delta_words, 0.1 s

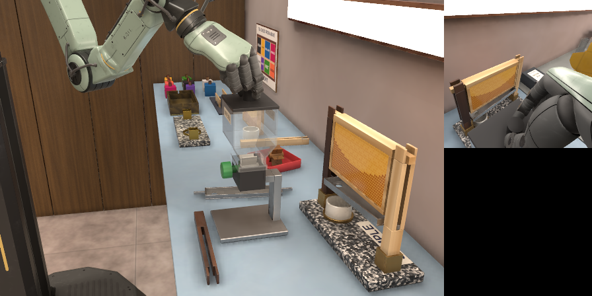R 52 219 870, 34 90 29, 64 0 -77, 9, tips 19 37 148, 21 77 150, 8 54 75, -14 52 67. Camera 1348, 0 37 93, 100 1 0

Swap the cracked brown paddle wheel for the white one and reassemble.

R down 2 tipaway 0 close 1t500499500i500501500m500500500r500500500
